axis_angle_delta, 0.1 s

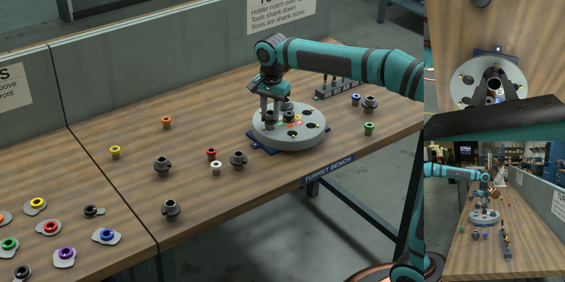R 591 187 106, 1 0 -100, 88 48 1, 31. Base. Camera -675 1038 1102, 72 -37 -59, -47 -88 -3

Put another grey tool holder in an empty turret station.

position: 0.0 0.0 -1.5; gripper: 0.0
base: 0.0 0.0 0.0
